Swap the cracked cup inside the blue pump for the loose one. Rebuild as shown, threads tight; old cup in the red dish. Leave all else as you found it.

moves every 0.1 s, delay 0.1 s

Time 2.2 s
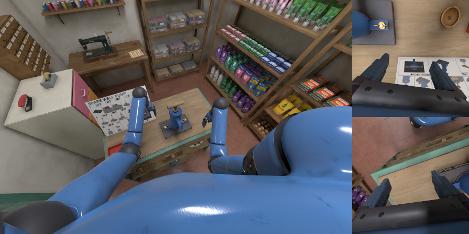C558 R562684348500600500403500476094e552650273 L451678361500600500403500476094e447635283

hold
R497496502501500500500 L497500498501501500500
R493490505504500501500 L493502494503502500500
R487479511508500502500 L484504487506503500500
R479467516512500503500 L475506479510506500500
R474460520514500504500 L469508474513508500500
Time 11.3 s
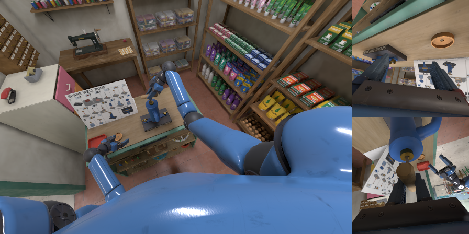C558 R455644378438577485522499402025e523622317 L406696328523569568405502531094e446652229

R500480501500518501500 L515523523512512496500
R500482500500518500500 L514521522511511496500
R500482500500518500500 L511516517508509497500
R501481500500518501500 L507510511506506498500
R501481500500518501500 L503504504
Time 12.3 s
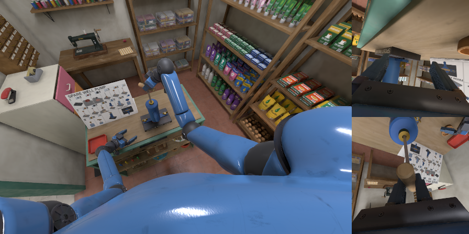C558 R456624380444577529453499412025e520629308 L414709342545550574415500552094e436651241

R501452499501515500500
R501448498501513501500
R502449497501509501500
R501457496501505501500
R495470492501504501500
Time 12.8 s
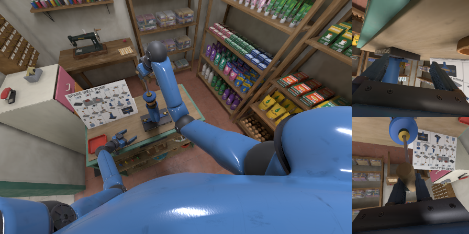C558 R456602380454578543431499427025e511619313 L414709342545550574415500552094e436651241

R487482488501504500500
R476490480501504500500
R467493473501505501500
R461495468501506501500
R459496466501506501500
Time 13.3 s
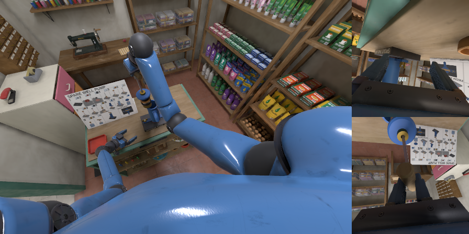C558 R446595373458577547425500434025e501614310 L414709341545550574415500552094e435651240

R460500467501508501500
R463507469500509501500
R469519473501510500500
R476531478501512500500
R486541485501512500500
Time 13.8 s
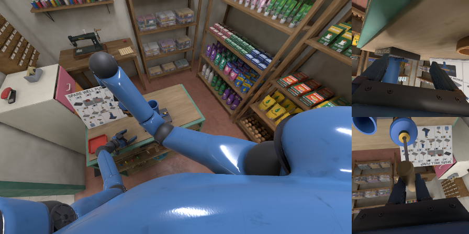C558 R424601358466577553416500446024e489615296 L414709342545550574415500552094e436651241

R495544492501512500500
R501547496501512500500
R503548497501511500500
R504548498501511500500
R503545498500511500500
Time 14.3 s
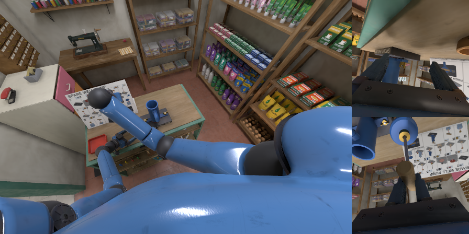C558 R419629354479577560405500467024e492624286 L414709342545550574415500552094e436651241

R502539497500509500500
R502531497501507500500
R502520497501504500500
R502509497
R502500497
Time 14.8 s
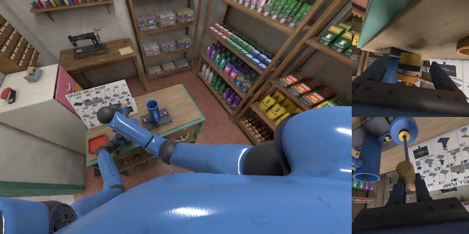C558 R420651354489577563402500482024e496628282 L414709342545550574415500552094e436651241

hold
hold
hold
hold
hold
L501498498
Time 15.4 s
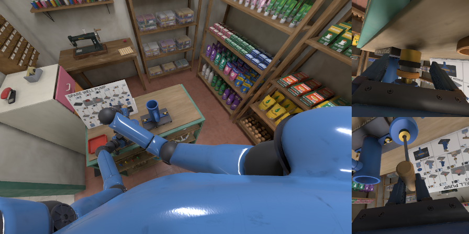C558 R420652354489577562402500482024e496629282 L414709342545550574415500552094e436651241

R502494497
L501498498
hold
hold
R500499497 L503499503
R501503497 L506499507
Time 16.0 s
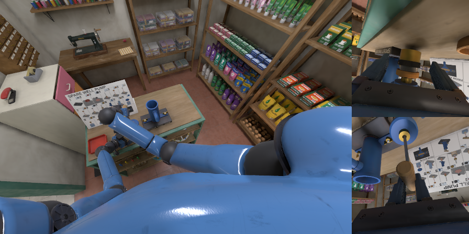C558 R420652354489577562402500482024e496629282 L414709341545550574415500552094e436651241

R501504497500500500500 L509499512
R501501498 L511500514
R501498498500500501500 L511500515
L510500515500500500460
L509500512500500500460
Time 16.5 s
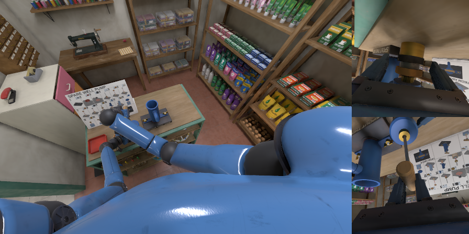C558 R420655354489578562402500482024e496629282 L419710348545550574415500552094e435650244

L507499509500500500460
L503499505
L501499501500500500460
L501499498500500500460
L501499498500500500490
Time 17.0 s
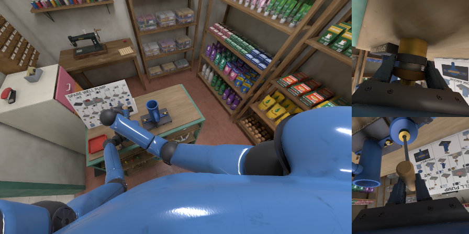C558 R420655354489578562402500482024e496629282 L421710353545550574415501552067e434649247

L501499498500501500490
L501499498500501500490
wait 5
R500497498500493500500
R499497498500486500500
R499497498500483500500
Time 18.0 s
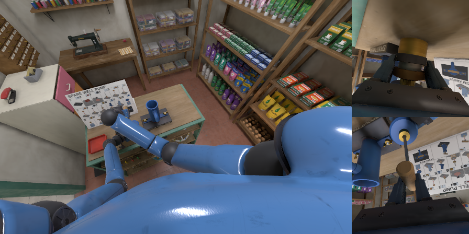C558 R420655353485578561403500477025e497630282 L421710353544550574414500551067e435650247

R500497498500482500500
R500497498500482500500
R500497498500482500500
R499497497500482500500
R500497497501483500500
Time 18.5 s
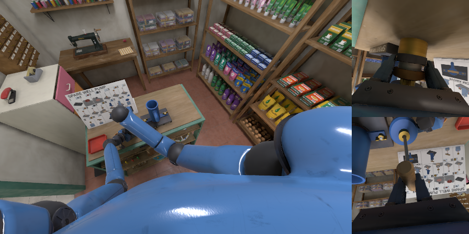C558 R419655353467578554415500448025e504634283 L421710353544551574414500551067e435650247

R500497498500484501500
R499501499499485501531
R499501499500491500500
R500501498500497500500
hold
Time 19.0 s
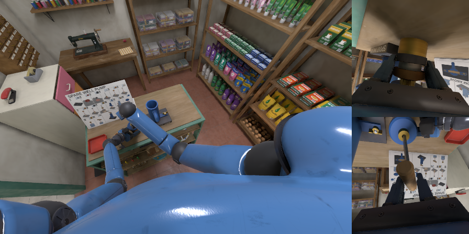C558 R419655353455578544430500429039e507636284 L421710353545551573415500552067e434649247

hold
L501499498501500500500
hold
R501497499497500497500
R501493499493500493500
R501491499490501490500
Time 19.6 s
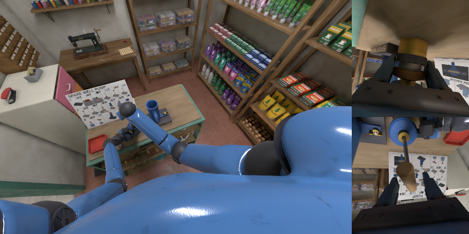C558 R419655353456579542430499429056e507635285 L421710353545551574415500552067e434649247

R501491498489502488500
R501492498488503488500
R502494498487505489500
R502495498487507489500
R502495498487507490500
